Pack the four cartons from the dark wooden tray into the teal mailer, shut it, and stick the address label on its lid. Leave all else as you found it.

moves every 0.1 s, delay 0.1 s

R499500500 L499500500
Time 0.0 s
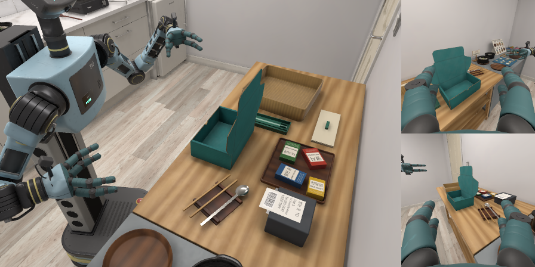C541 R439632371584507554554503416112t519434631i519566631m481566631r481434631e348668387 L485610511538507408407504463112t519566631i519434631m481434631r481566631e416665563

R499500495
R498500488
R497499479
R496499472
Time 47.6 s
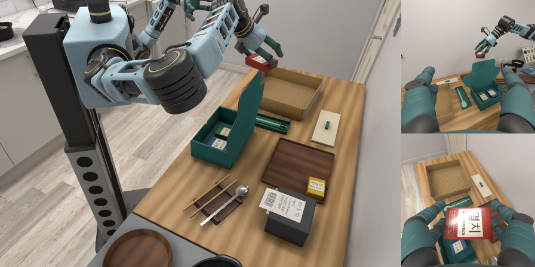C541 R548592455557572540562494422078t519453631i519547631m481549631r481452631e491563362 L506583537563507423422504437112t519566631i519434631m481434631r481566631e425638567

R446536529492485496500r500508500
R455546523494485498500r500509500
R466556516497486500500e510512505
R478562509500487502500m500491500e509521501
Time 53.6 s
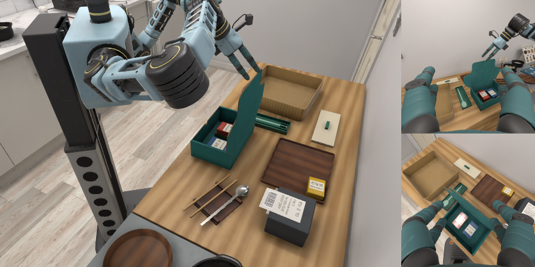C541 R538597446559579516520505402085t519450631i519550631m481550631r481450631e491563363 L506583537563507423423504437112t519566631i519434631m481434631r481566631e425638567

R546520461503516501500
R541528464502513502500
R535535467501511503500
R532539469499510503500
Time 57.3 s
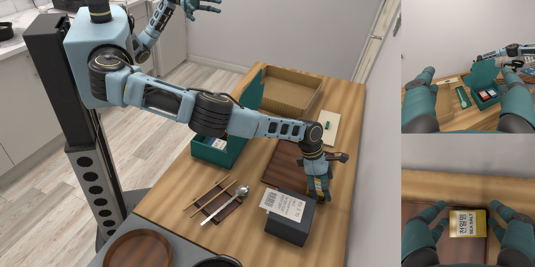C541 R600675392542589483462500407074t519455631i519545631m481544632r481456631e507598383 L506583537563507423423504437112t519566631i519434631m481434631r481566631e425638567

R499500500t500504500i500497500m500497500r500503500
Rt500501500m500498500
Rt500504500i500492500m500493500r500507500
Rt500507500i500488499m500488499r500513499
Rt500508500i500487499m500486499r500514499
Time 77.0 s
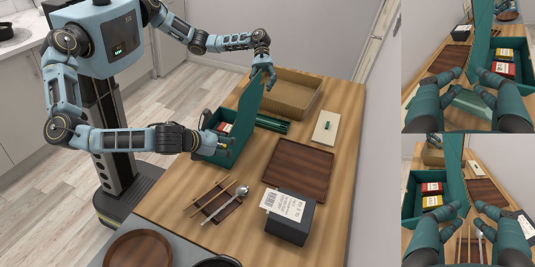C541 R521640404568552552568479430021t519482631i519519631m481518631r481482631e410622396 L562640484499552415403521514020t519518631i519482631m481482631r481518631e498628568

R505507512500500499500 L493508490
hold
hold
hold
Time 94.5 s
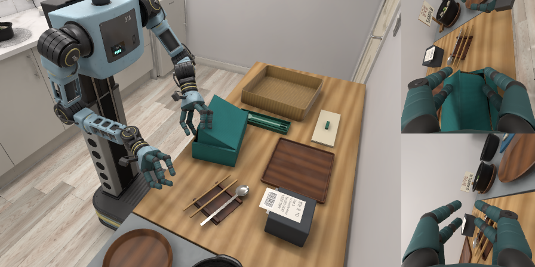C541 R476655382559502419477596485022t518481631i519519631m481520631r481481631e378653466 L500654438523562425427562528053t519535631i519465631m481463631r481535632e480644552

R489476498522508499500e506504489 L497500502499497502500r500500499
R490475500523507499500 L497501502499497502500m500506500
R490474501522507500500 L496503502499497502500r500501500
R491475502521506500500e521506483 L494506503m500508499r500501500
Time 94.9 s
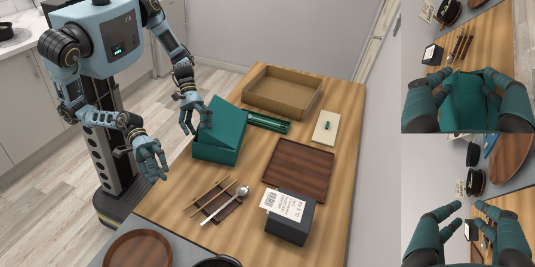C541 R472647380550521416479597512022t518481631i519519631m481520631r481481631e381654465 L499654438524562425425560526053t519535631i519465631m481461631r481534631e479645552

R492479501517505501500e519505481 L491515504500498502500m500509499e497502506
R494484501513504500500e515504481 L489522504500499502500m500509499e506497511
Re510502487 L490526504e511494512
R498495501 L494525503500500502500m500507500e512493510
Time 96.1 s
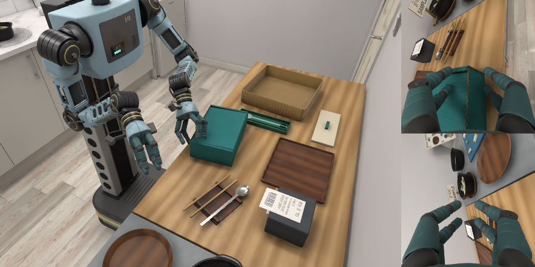C541 R469639380544541420480591536022t518481631i519519631m481520631r481481631e388655458 L495666440524562425422558524054t519535631i519465631m481463631r481535631e484642556

L502466505
L504457511m500501500
L510460525m500495501
L516468537m500494501e512489531
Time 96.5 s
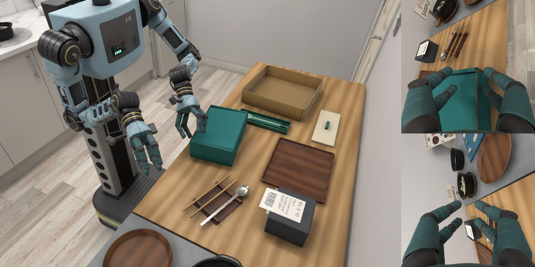C541 R469639380544541420480591536022t518481631i519519631m481520631r481481631e388655458 L496658441523563426422557524054t519535631i519465631m481471630r481535631e487640556

L521476547e510488543
L522481549m500497500e507487547
L519485542
L514489531
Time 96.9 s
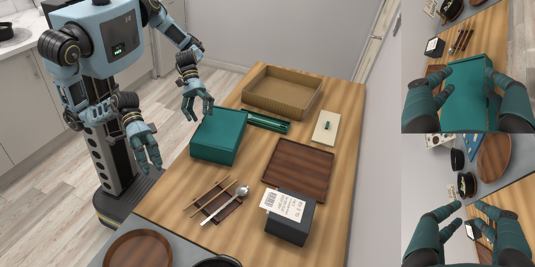C541 R469639380545541420480591536022t518481631i519519631m481520631r481481631e388655458 L502648454523563426422557524054t519535631i519465631m481466631r481535631e491636568

L508494518
hold
hold
hold
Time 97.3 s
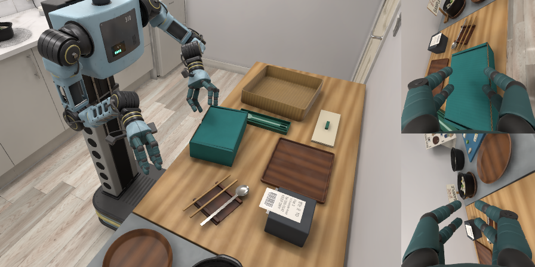C541 R469639380544541420480591536022t518481631i519519631m481520631r481481631e388655458 L506646462523563426422557524054t519535631i519465631m481465631r481535631e492633577

hold
hold
hold
R498500500
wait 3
R509502500500498500500t500499500i500501500m500501500r500499500e502501487
R521504500500495500500e503501476
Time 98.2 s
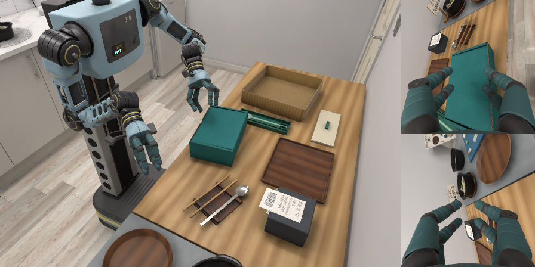C541 R469639380544541420480591536022t518481631i519519631m481520631r481481631e387655458 L506646462523563426422557524054t519535631i519465631m481465631r481535631e492633577

R537508499500491500500
R548509499500487500500
R556511499500485500500e518498461
R559512499500484500500e521496459
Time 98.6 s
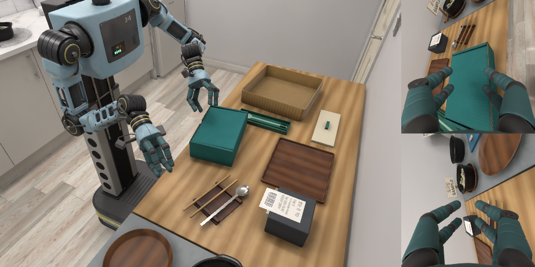C541 R479642380551541424477591534024t518480631i519520631m481520631r481480631e390656450 L506646462523563426422557524054t519535631i519465631m481465631r481535631e492633577

R560512499500484500500e524494463
R561512499500483499500e526491463
R561512499500483499500e526487461
R560512499500484499500
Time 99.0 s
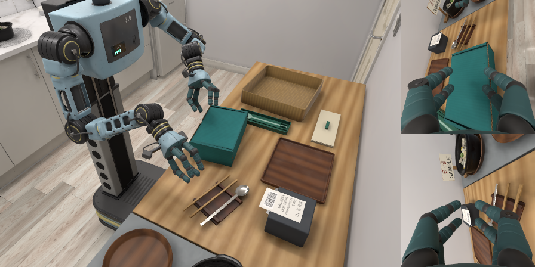C541 R500646380563541434471591529024t518480631i519520631m481520631r481480631e398654438 L506646462523563426422557524054t519535631i519465631m481465631r481535631e492633577

R559512499501484500500e529482464
R557511499501484500500e530480466
R555510500501485500500e530477467
R550510499500486499500e529475470
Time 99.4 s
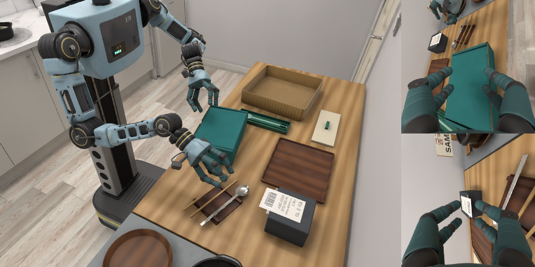C541 R520650380574541446467591524024t518480631i519520631m481520631r481480631e408649426 L506646462523563426422557524054t519535631i519465631m481465631r481535631e492633577

R541508499500488499500e525478477
R530505499500491499500
R517502500
hold
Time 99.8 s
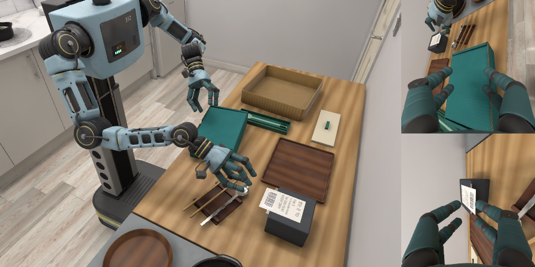C541 R536654379580541457464591519024t518480631i519520631m481520631r481480631e417642418 L506646462523563426422557524054t519535631i519465631m481465631r481535631e492633577

R501499502500499500500
hold
R499499501
hold
R501504500
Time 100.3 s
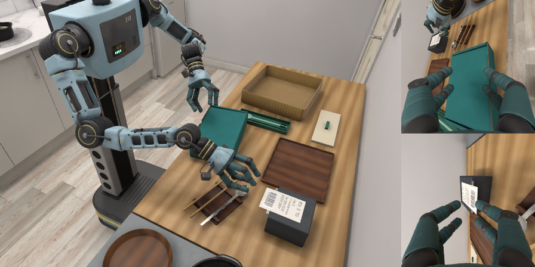C541 R538654379581541459464591519024t518480631i519520631m481520631r481480631e418641418 L506646462523563426422557524054t519535631i519465631m481465631r481535631e492633577

R504512499e504496496
R509520497e509493496
R514524493e516491499
R519523491
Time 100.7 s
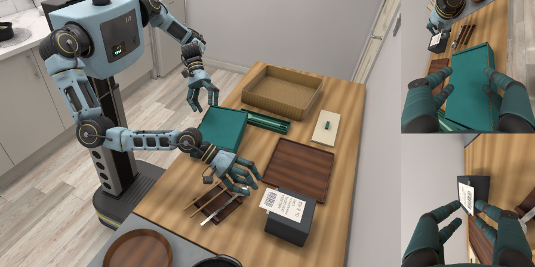C541 R540658379581541459464591519024t518480631i519520631m481520631r481480631e419640417 L506646462523563426422557524054t519535631i519465631m481465631r481535631e492633577

R521517490
R520510491
R517505492
R513502494
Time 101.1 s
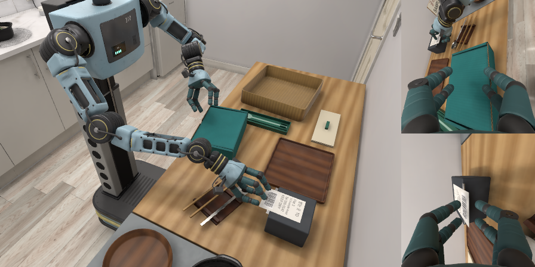C541 R547664375582541459464591519024t518480631i519520631m481520631r481480631e427636418 L506646462523563426422557524054t519535631i519465631m481465631r481535631e492633577

hold
hold
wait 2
R499498501t500506500i500495500m500495500r500506500
R499497500
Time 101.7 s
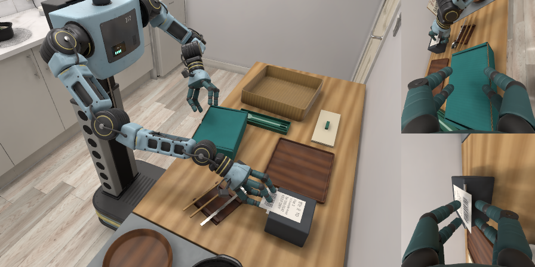C541 R550665374581541459464591519024t518480631i519520631m481520631r481480631e432633419 L506646462523563426422557524054t519535631i519465631m481465631r481535631e492633577

Rt500506500m500495500
Rt500506500i500495500m500495500r500506500
Rt500506500i500495500m500495500r500506500
Rt500506500m500495500r500506500
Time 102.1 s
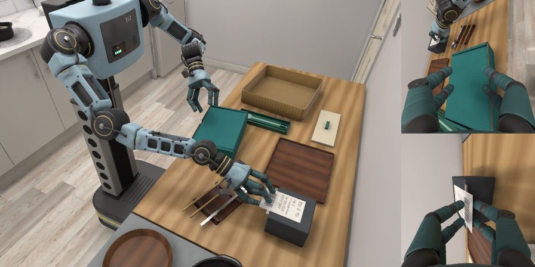C541 R550664374581541459464591519012t518487631i519515631m481515631r481486631e432633418 L506646462523563426422557524054t519535631i519465631m481465631r481535631e492633577

R499499501t500506500i500495500m500495500r500506500
Rt500505500i500495500m500495500r500506500
Rm500495500
Rt500501500i500499500m500494500r500501500
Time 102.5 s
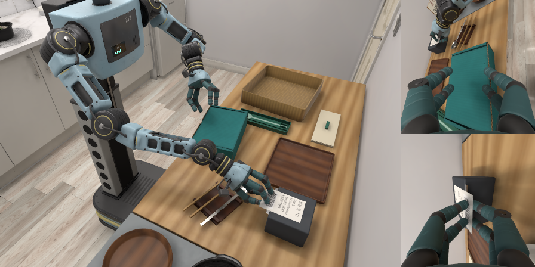C541 R550664374581541459464591519000t518494632i519510631m481510631r481493631e432633418 L506646462523563426422557524054t519535631i519465631m481465631r481535631e492633577

Rt500505497i500495497m500495497r500506497
Rt500509496i500490495m500490495r500511494
R498494502500500499500t500512494i500485493m500486492r500516491 L500499501t500488500i500512500m500512500r500488500
R493483504499500498500t500511495i500486494r500515492 L501499502500499501500
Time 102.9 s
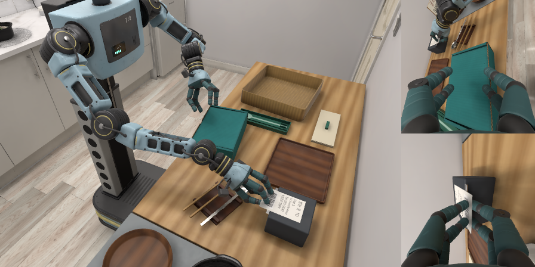C541 R550664374582541459464591519000t518495631i519509631m481508631r481494631e432633418 L506646462523563426422557524054t519535631i519465631m481465631r481535631e492633577

R489469506498500497500t500510495i500487494r500514493 L503499503500498502500t500488500i500512500m500512500r500488500
R484454509497500495500 L503499505499497503500i500509500m500509500r500491500
R483449510496498494500e478507491 L504500506499497504500t500495499i500506499m500506499r500493499
R485455512495495494500e479506490 L506500507499496505500t500495500i500504500m500504500r500496500
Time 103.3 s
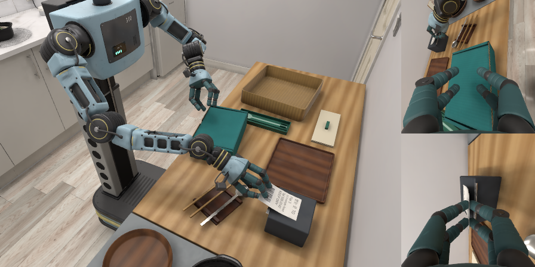C541 R547656375583538458466593517000t518496631i519507630m481507630r481495630e427635416 L507646463523563426420556523028t519522631i519477631m481477631r481523631e492633577

R487467516493491494500e477503487 L509501507500496506500t500496499i500504499m500504499r500496499
R488480520491487494500e473499481 L510500508500495507500t500493498i500511497m500511497r500489497
R487489524490483493500e470494477 L510500508500495507500t500498499i500503499m500503499r500496499
R486494526489481493500e470489474 L509500509499494508500t500494498i500509497m500509497r500491497
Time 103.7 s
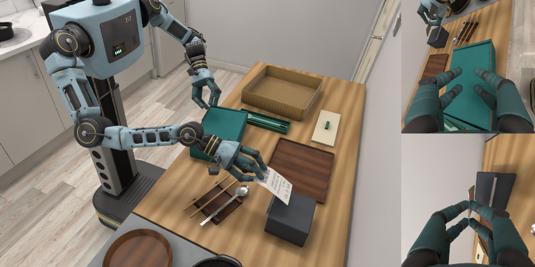C541 R543644380588529463472596508000t518496631i519507630m481507630r481495630e419636412 L509646465522564427416551519017t519516630i519483630m481483630r481517630e492632579

R486496528488480493500 L509500509499494507500t500500501i500500501m500500501r500500501
R486497529488479494500 L510500510499494507500t500496499i500506498m500506498r500494498
R487496529489479494500 L511500510499494507500t500504501i500495502m500495502r500506502
R487496530490478495500 L511500509499494508500t500504501i500495502m500495502
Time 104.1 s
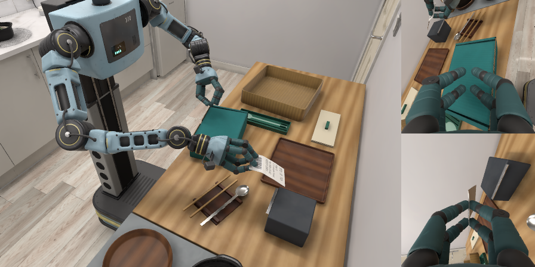C541 R539642389596518479479597490000t518496631i519507630m481507630r481495630e409633404 L513646468522565427411543512008t519513630i519489629m481488629r481511629e491631581

R487496530491477496500 L510500509499494508500
R487496531491477498500 L510501509500495508500
R487496532493476499500 L510501510500495507500
R487496532494476501500 L510500510500495507500
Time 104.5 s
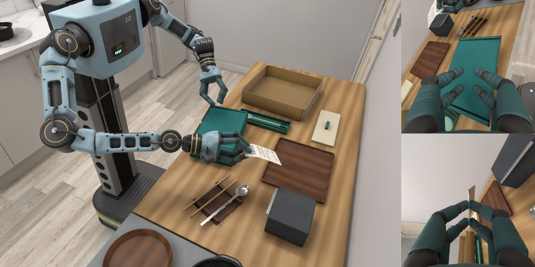C541 R535640400599512502489596475000t518496631i519507630m481507630r481495630e404626397 L516646471520567428406535506016t519517631i519484631m481484631r481516631e491631583

R488497532495476503500 L510500510499494507500
R488497531496476505500 L510500509499494508500
R488498531497477506500 L511500509499494508500
R488498530498477507500 L510500509499494508500
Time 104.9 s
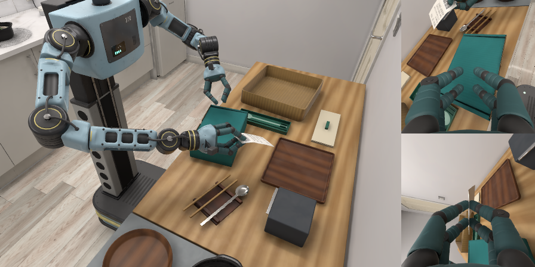C541 R531640411595515528495594466000t518496631i519507630m481507630r481495630e405612390 L520647474519568429404526500017t519517631i519484631m481484631r481517631e491630585

R488498531499477508500 L510500510499494507500
R489498531500477509500 L510500510500494507500
R490499532501477510500 L510500509500495507500
R491500533501478510500 L510500509500495508500
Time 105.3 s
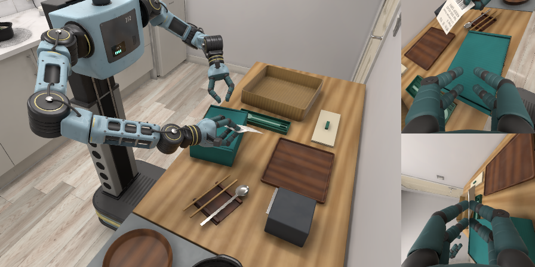C541 R527639422583523551496593464000t518496631i519507630m481507630r481495630e410600387 L524647477518569430402518493017t519517631i519484631m481484631r481517631e491629586

R491500533501478510500 L510500509499495508500
R491501533502479510500 L510500509499494507500
R491501533503479510500 L509500508499495506500
R491501533503480510500 L507500507500495505500
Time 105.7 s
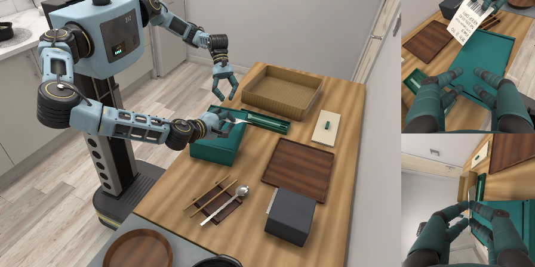C541 R524640433565530570495593465000t518496631i519507630m481507630r481495630e417594389 L527647480515570430401508487017t519517631i519484631m481484631r481517631e491628587

R491501532503481510500 L506500506500496505500
R491502532503481510500 L505500506500497504500
R492502528503483509500 L504500505499498503500
R494501523502487507500 L503500504500498502500
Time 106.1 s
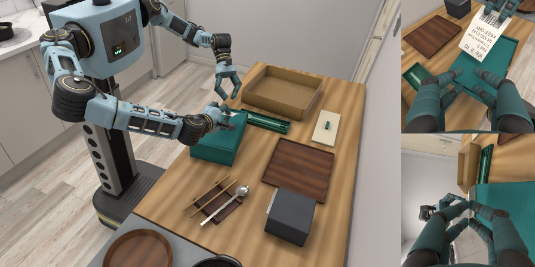C541 R520641444544533583491594467000t518496631i519507630m481507630r481495630e426592392 L530647482515571431402502482017t519517631i519484631m481484631r481517631e491628588

R496500515502491505500 L501500502500499502500
L500500501500499501500
hold
L499499500
